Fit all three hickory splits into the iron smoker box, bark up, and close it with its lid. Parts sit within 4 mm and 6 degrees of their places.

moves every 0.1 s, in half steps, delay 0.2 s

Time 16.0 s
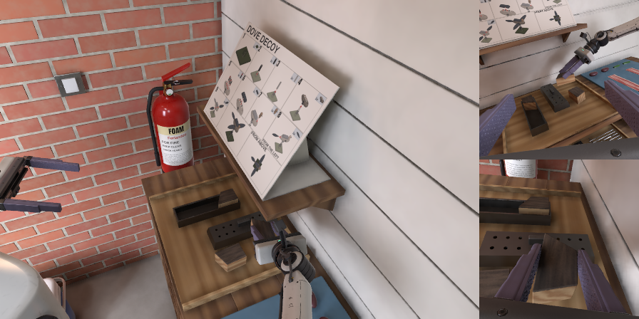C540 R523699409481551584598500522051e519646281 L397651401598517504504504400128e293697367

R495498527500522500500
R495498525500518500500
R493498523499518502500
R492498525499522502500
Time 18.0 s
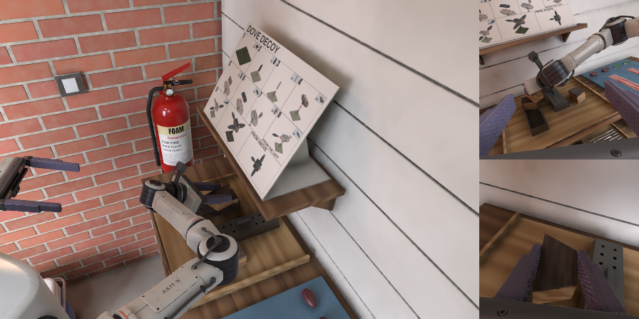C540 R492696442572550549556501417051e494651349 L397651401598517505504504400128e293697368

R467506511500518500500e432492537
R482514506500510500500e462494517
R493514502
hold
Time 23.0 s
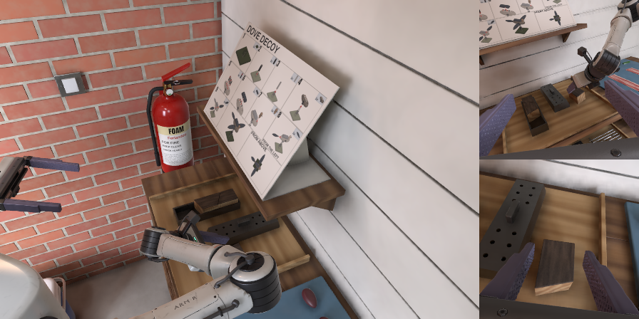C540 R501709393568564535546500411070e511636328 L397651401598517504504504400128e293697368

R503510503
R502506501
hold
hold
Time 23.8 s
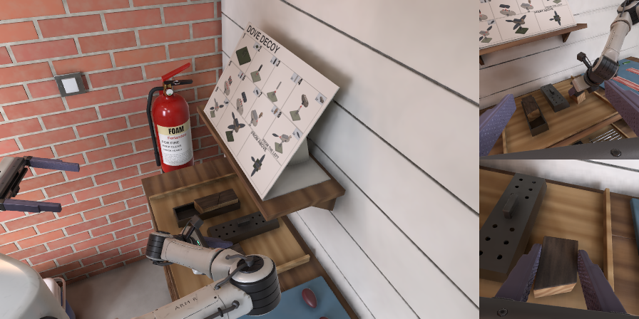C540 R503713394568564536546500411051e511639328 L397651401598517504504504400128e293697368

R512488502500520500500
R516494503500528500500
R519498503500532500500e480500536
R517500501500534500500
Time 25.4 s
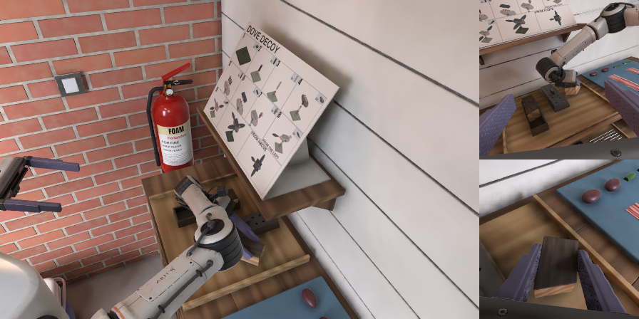C540 R517710396570564469459500409051e494639350 L397651401598517505504504400128e293697368

R503520500500506500500
R502514501
hold
hold
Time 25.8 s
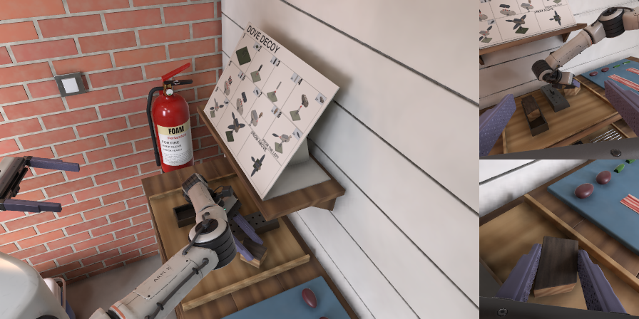C540 R518713395567564463451500413051e491642353 L397651401598517504504504400128e293697367

R500500500500500500519
hold
R500502500
hold
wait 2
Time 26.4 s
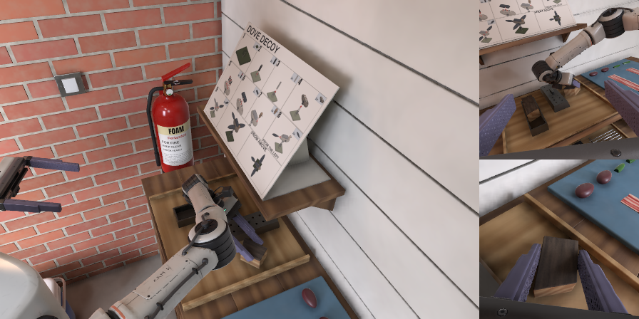C540 R518713395567564463451500413064e491643353 L397651401598517504504504400128e293697367

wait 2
R496482502
R492466504502498501500
R489462504502490504500e516464490
R487468500502484507500e521454481
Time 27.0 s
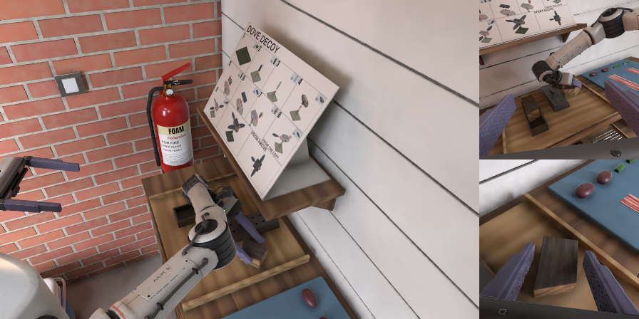C540 R518712396567564463451500413070e491642353 L397651401598517504504504400128e293697367

R484480497504476508500e530456470
R484492494504470511500
R482498493502466513500
R482500493503464515500
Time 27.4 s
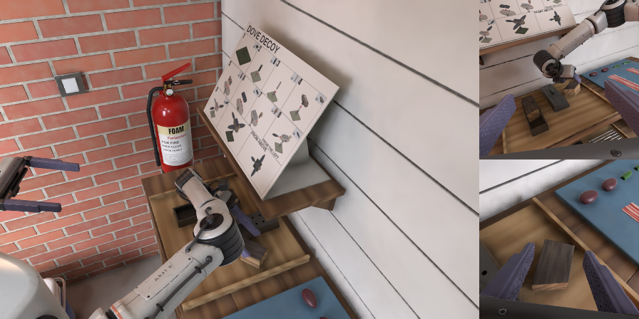C540 R515705396568568473462501407070e495634349 L397651401598517504504504400128e293697367

R482500493503464515500
R485500493501466514500
R485502493500466513500
R484502494498466514500
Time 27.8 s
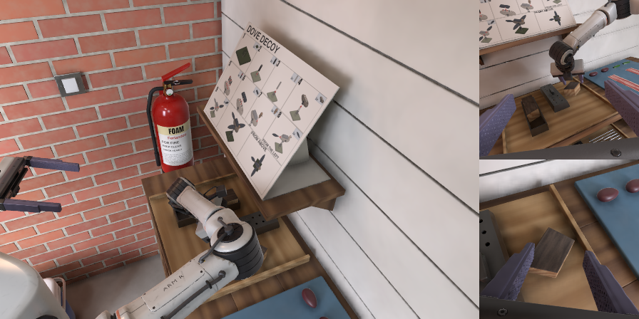C540 R511705394566575493489501401070e504629339 L397651401598517504504504400128e293697367

R482500493498464514500
R484500494498464514500
R484500494497466513500
R484502494494466513500
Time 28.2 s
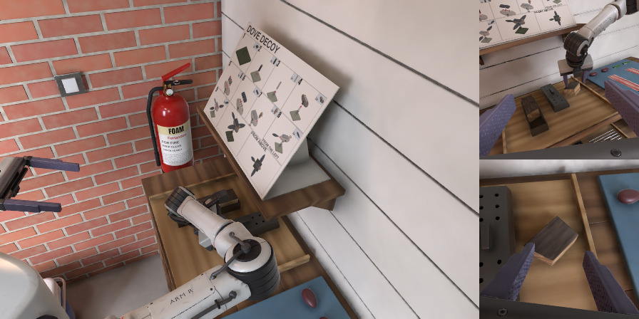C540 R508705393557582509515500401070e511628328 L397651401598517504504504400128e293697367

R485502493495464512500
R487500494495464512500
R488500495495464509500
R490502497495464506500
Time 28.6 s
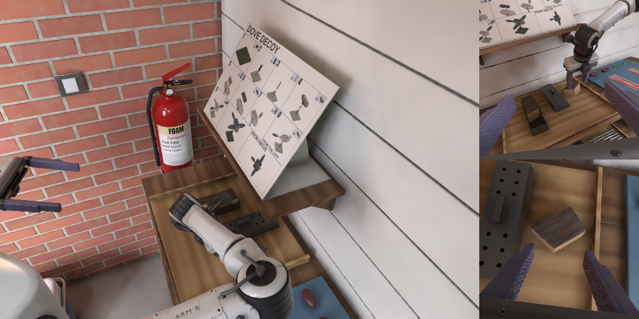C540 R504705391545587520541500409070e515628318 L397651401598517504504504400128e293697367

R491502495495462506500
R493500496496462505500
R494500498497462503500
R496502499497462503500
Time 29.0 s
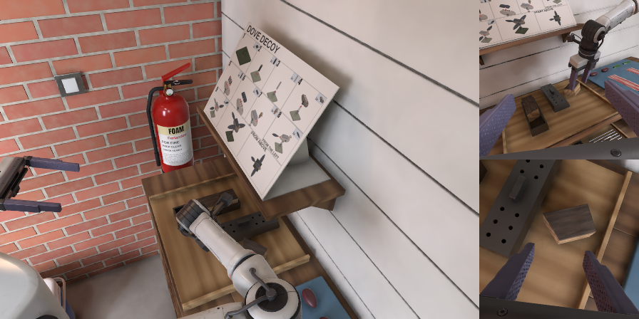C540 R502705390533590528565500424070e518629309 L397651401598517504504504400128e293697367

R497502500499462502500
R498500499500462500500
R500500500501462498500
R502502501503462500500
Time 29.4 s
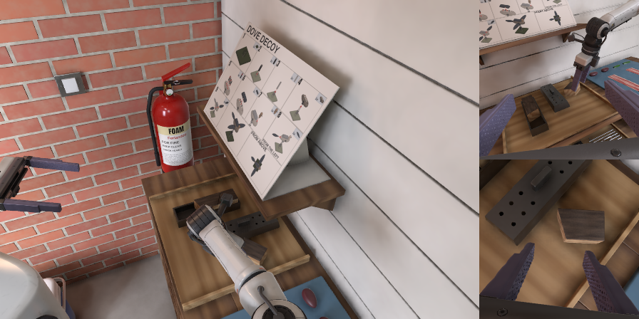C540 R501705390522591535584500446070e520631301 L397651401598517504504504400128e293697367

R504502501504462498500
R506500502506462500500
R507500504507462498500
R507500504508464499500
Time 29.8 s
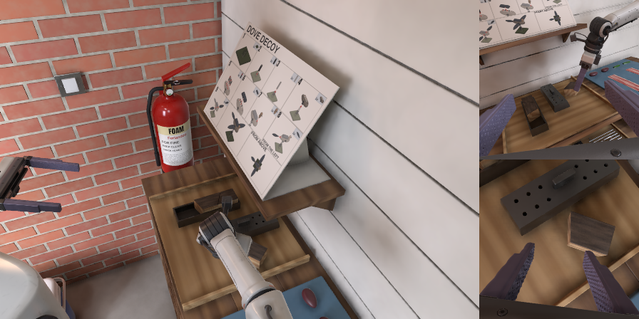C540 R501706390512590541596500472070e520633293 L397651401598517504504504400128e293697367

R509500505511464499500
R512500505511464499500
R512502505513464500500
R513502506514464502500
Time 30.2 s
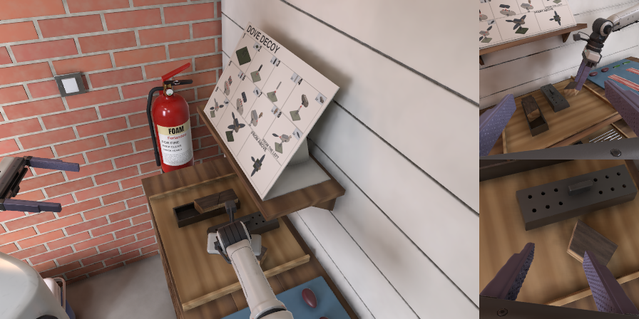C540 R503706391500587549600500500070e520635286 L397651401598517504504504400128e293697367

R516502506513464503500
R516502506515464504500
R515500507515464504500
R515500507515464504500
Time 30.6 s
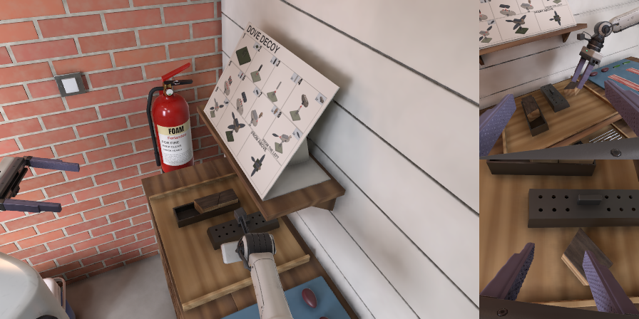C540 R506706392484582555596500526070e520637281 L397651401598517504504504400128e293697367

R515500507515464507500
R515502507514464509500
R515500507514464509500e505504544
R515500507514464509500e503504555
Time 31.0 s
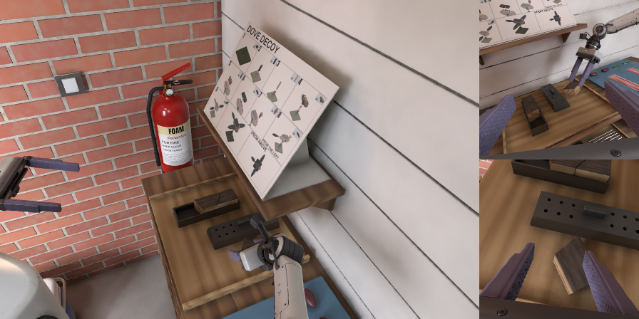C540 R509706394466575557586501551070e520638283 L397651401598517504504504400128e293697367

R515498510512464510500
R514500509509466511500
R515502507509468511500
R515502504509470511500
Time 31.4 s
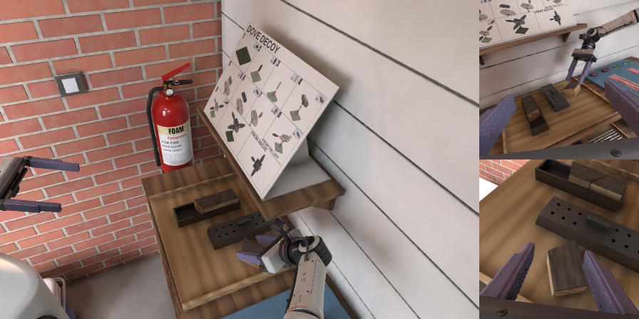C540 R513706395445566552569501572070e520640295 L397651401598517505504504400128e293697367

R512500505506478508500
R507500504505486504500
hold
hold
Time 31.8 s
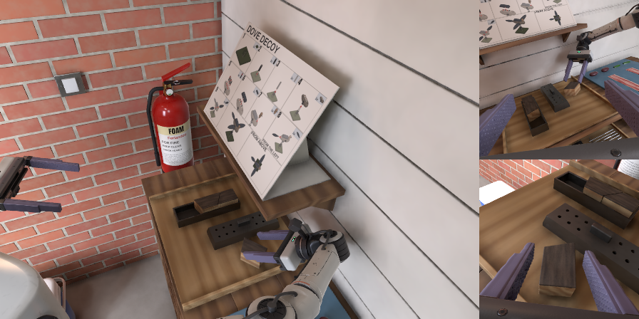C540 R516706397430558542552501586070e517646313 L397651401598517505504504400128e293697367

hold
hold
R495514503
R489526507
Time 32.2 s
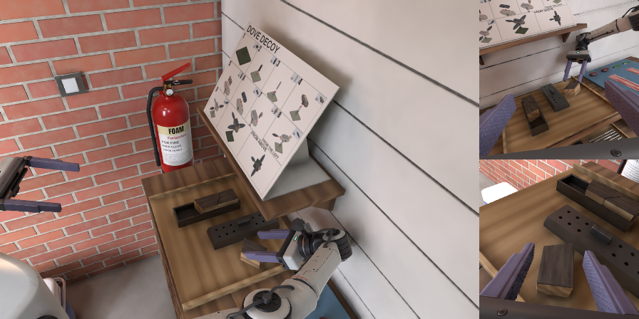C540 R516706397429557541549500587070e516647315 L397651401598517504504504400128e293697367

R488530508
R492524506500500500473
R496516502
R497508500
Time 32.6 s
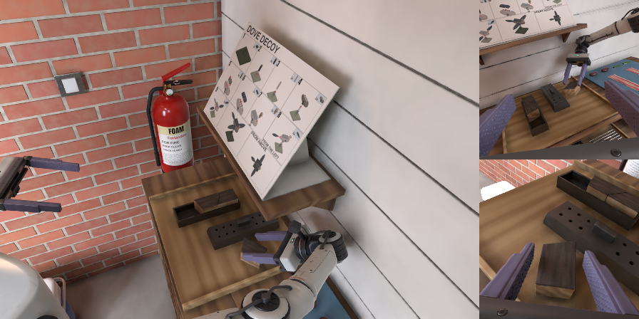C540 R514711398429557541549500587070e516649316 L397651401598517504504504400128e293697367

hold
hold
hold
hold
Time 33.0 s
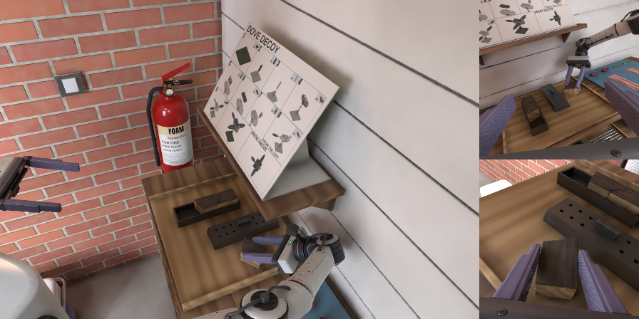C540 R513713398429557541549500587051e515650317 L397651401598517504504504400128e293697367

hold
R499482502500500500490
R496464502500502500500
R489454504498510499500
R479456506500518500500
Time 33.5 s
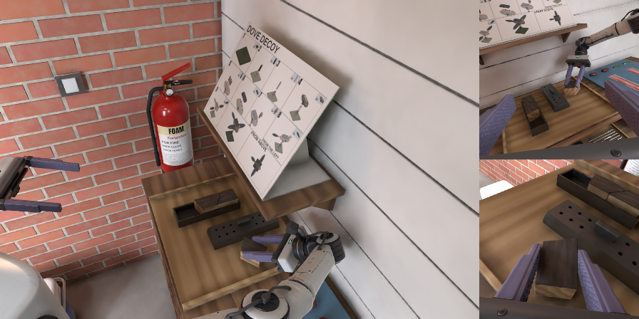C540 R513710399429557541550500587051e516649316 L397651401598517504504504400128e293697367

R468468510502526501500
R460482513502532501500
R452490514500536500500
R450494513499538502500
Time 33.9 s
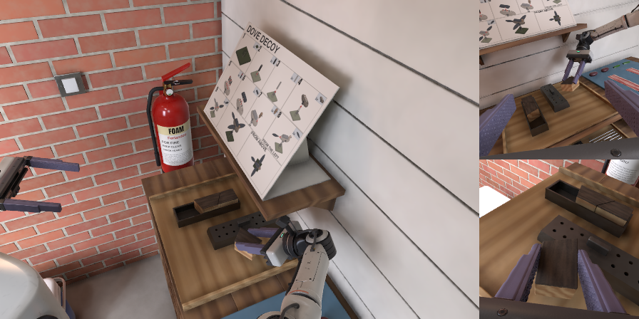C540 R508703400437558551563500578051e519643303 L397651401598517504504504400128e293697367

R450496513502538501500
R452496514500536500500
R454494514500534500500
R459494515500532500500e499480492 Le500500500
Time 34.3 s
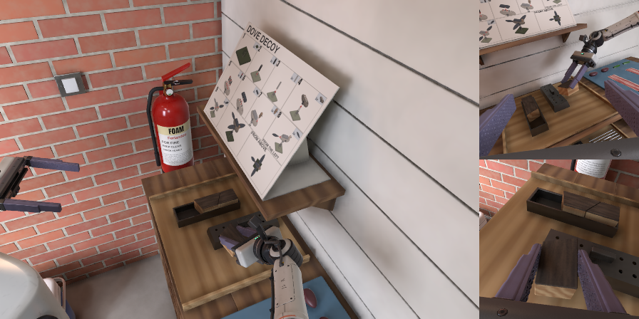C540 R497702403454558567582500557051e520640288 L397651401598517504504504400128e293697367

R467496511500528503500e499476502
R474494509500520503500e498478509
R479498506499516502500e500486513
R481500507500516500500
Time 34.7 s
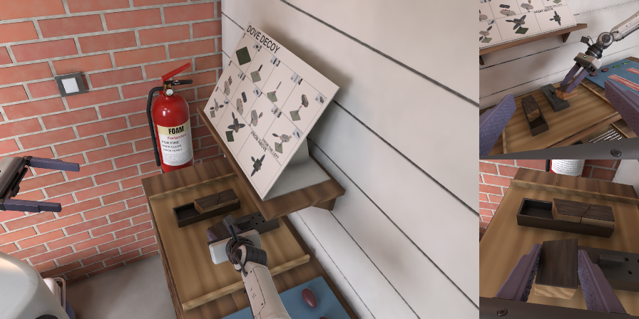C540 R489701406470558576593500537051e520637285 L397651401598517504504504400128e293697367

R479498506500516500500
R478498508500518500500
R480498512500522500500
R480496514502526501500
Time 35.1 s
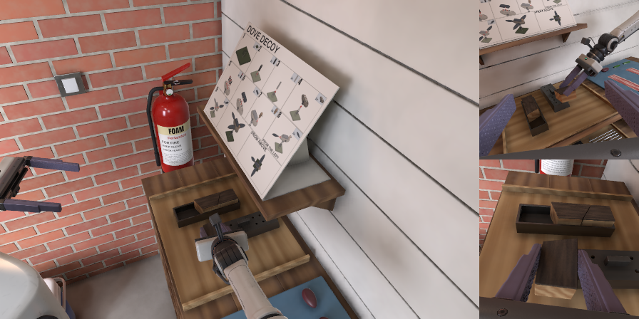C540 R485701407479558579597500526051e520634287 L397651401598517504504504400128e293697367

R475496518502530501500e499528538 Le500500500
R472494521500534500500
R472494524500538500500
R474494525502538501500
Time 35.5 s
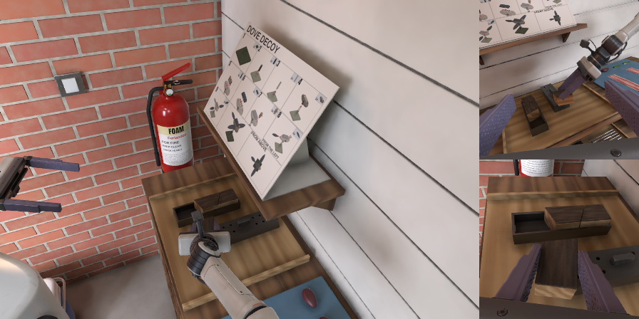C540 R479700411495558581600500506051e520639293 L397651401598517504504504400128e293697367

R477494525502538501500
R478496526500538500500e468510606
R482496527500540500500e460500610
R484494528501540498500
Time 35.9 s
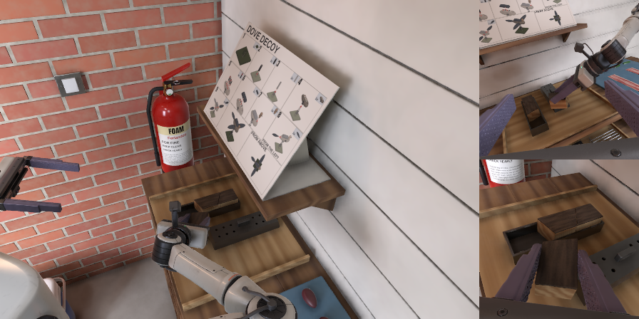C540 R473699416518558579597500477051e518644312 L397651401598517505504504400128e293697368

R487496528500538500500
R487496528500538500500
R488498529500538500500
R490496531500536500500e431490575
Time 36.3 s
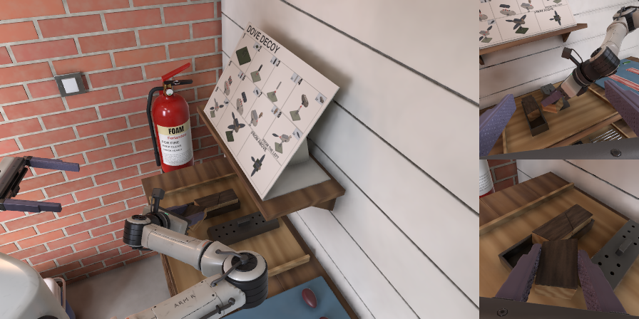C540 R470698423541558571587500450051e507645334 L397651401598517505504504400128e293697368

R490496531500536500500e425470573
R490494531501538498500e423464566
R490496531500538500500e418468559
R491494532500536500500e415468554
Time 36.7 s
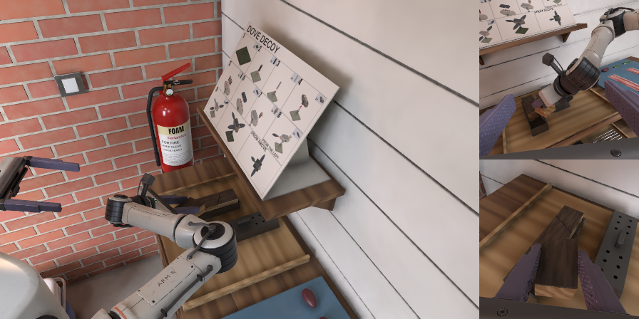C540 R467698429559558556569500427051e492644351 L397651401598517505504504400128e293697367

R492496528500532500500e417476543
R493496523500528500500e428490533
R496502517500520500500
R497512510502512501500
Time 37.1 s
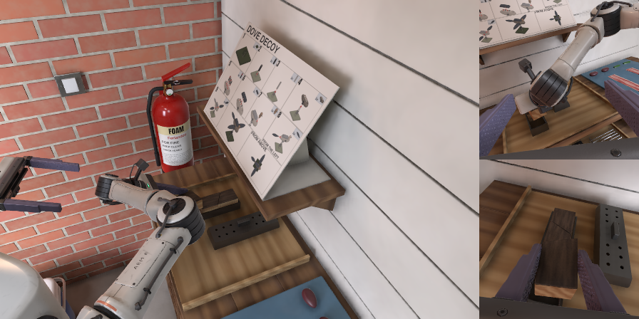C540 R466697436572557538547499412051e474637363 L397651401598517505504504400128e293697368

R499514504
hold
hold
R498508499498500499500
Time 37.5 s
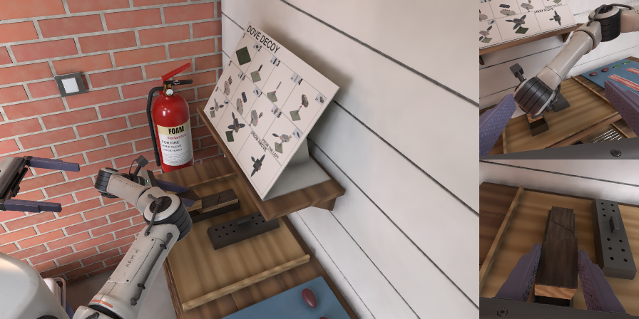C540 R465699438575558532539500408051e466639366 L397651401598517504504504400128e293697368

R498516499
R500522500
R502522501
R500522500
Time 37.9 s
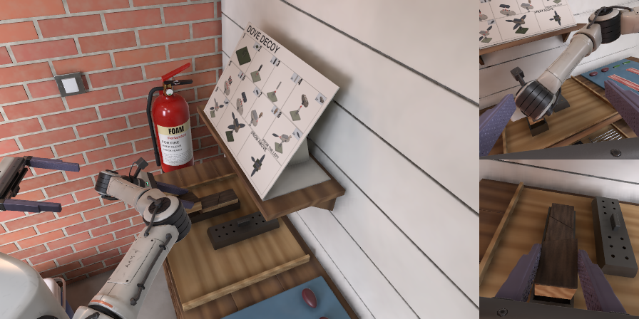C540 R465701438575558532540499408051e466640366 L397651401598517504504504400128e293697368

R498524499
R500524500
R500522500
R500520500
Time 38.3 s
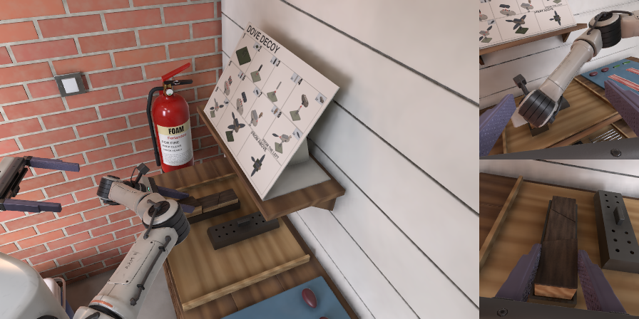C540 R465707438575558532540499408051e465643366 L397651401598517504504504400128e293697368

R500518500
R500510500
hold
hold
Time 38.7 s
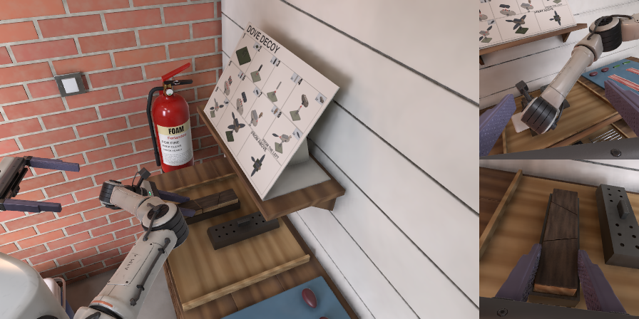C540 R465711438575557532540499408051e464646366 L397651401598517504504504400128e293697368

R500500500500500500519
hold
hold
hold
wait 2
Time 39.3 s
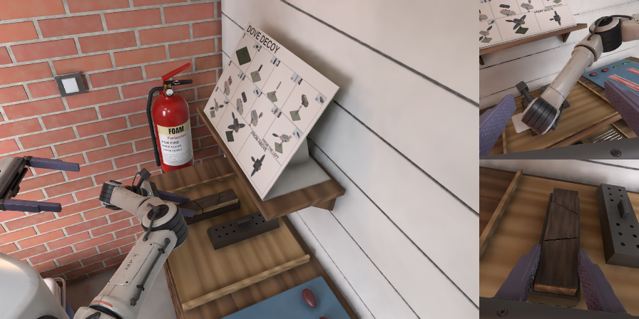C540 R465711438575557532540499408061e464646366 L397651401598517504504504400128e293697368

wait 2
R497486497
R497470495
R508462491
R524464487
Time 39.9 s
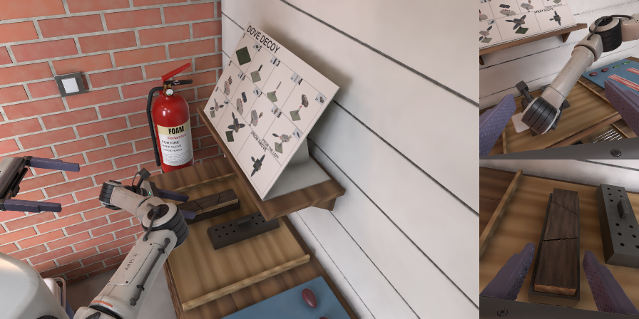C540 R465710437575557532540499408070e464646366 L397651401598517504504504400128e293697368

R550476482500500503500
R572490477499502504470
R589496473496502505500
R594498472496500505500
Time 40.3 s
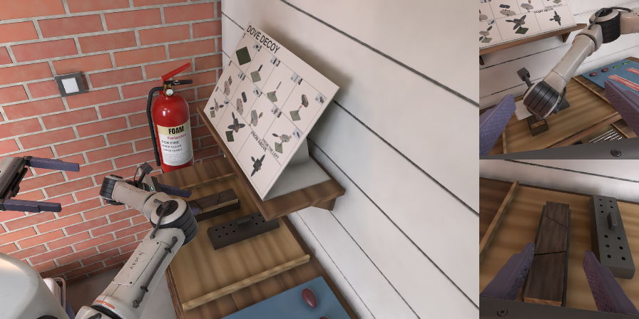C540 R470703435575558532540500408070e472641364 L397651401598517504504504400128e293697368

R597500469498500506500
R594500469499500504500
R589498473499500504500e560486451
R576500475497500503500e547486456 Le500498500
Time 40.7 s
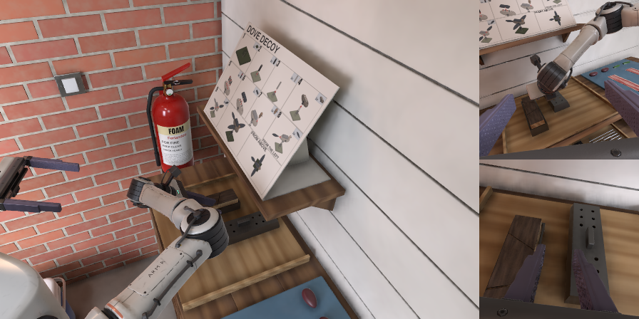C540 R490702428572562531540500408040e489638354 L397651401598517504504504400128e293697368

R555500481
R535502490499500502500
R518496497
hold
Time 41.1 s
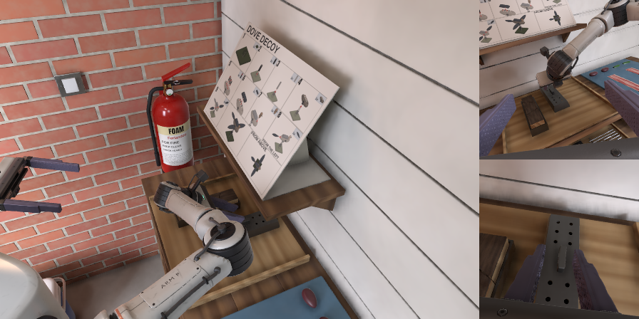C540 R506703423571564531540499408040e500636344 L397651401598517504504504400128e293697367

hold
hold
R502510501
R506522502
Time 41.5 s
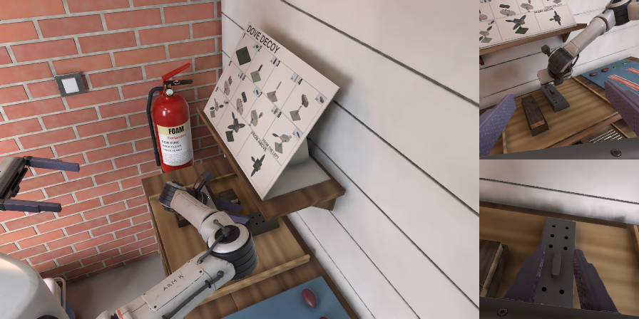C540 R509702423571564530540500408040e501635343 L397651401598517504504504400128e293697367

R512532505
R513536506
R509530505
R506520502500500500466
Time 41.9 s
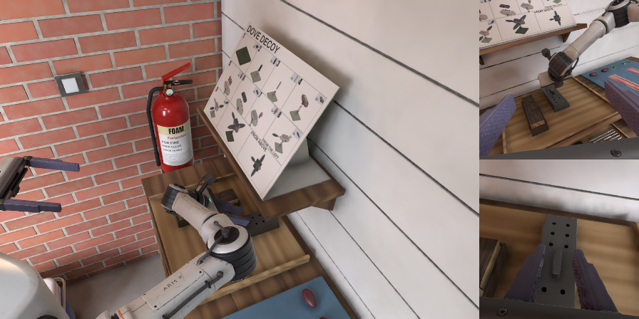C540 R510706423571564530540500408040e501637343 L397651401598517504504504400128e293697367

R504510501
R503506500
hold
R500500500
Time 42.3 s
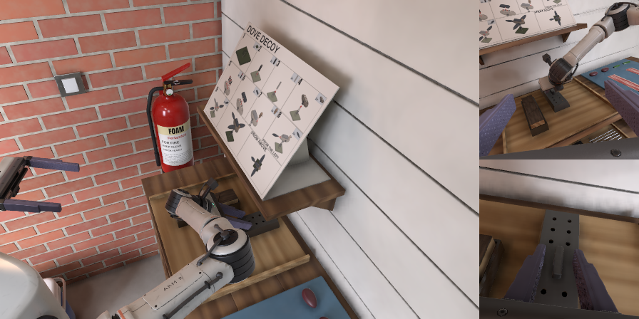C540 R512711424571564530539500408040e500640344 L397651401598517504504504400128e293697367

hold
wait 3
R500486500
R499470502
R492444506
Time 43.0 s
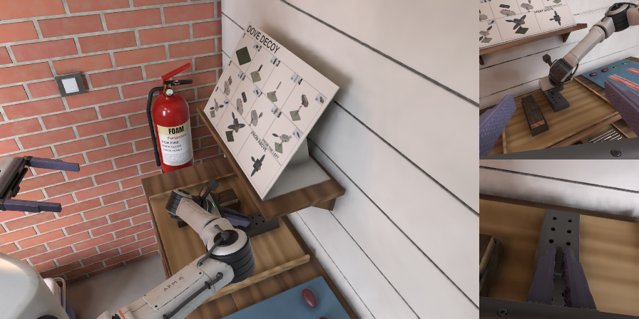C540 R512711424571564530540500408012e500640344 L397651401598517504504504400128e293697367

R481428513
R459432523e477470525
R443450533e462476536
R430468546e446490549 Le500502503
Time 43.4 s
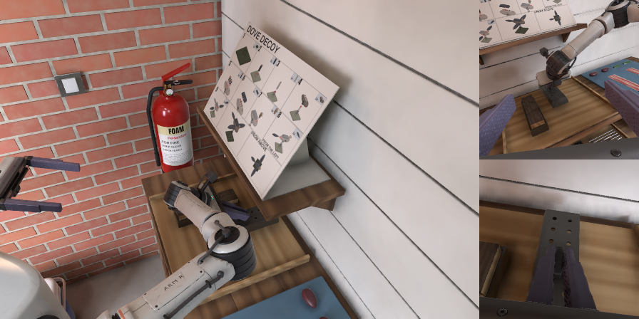C540 R510703425570565530540499408012e500636344 L397651401598517504504504400128e293697368

R423482548e436502554
R418484551e428502554
R422488546
R434490541
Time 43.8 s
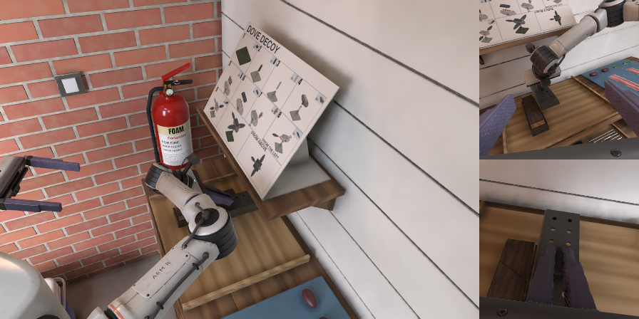C540 R496696434571564529539499408012e489634354 L397651402598517504504504400128e293697368

R450496528501500498500
R470502517
R485506508
R496504502
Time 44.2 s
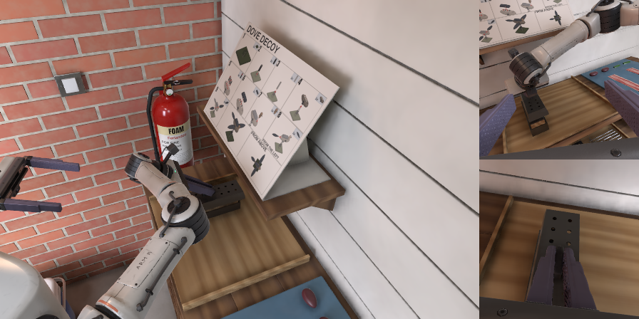C540 R482696443571564529539499408012e475636362 L397651401598517504504504400128e293697368

hold
hold
hold
hold
hold
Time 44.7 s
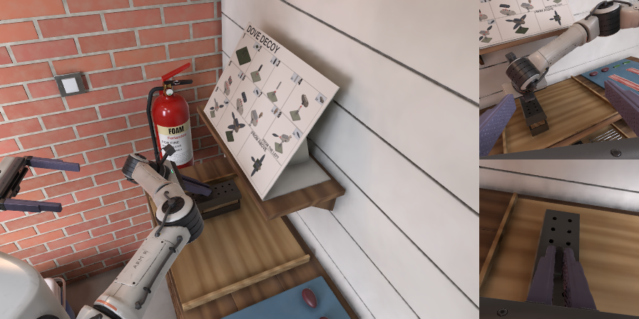C540 R480697444571564530539499408012e473637363 L397651401598517504504504400128e293697368

R497492497503500497500
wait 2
R498494499498500499500
hold
R498498499
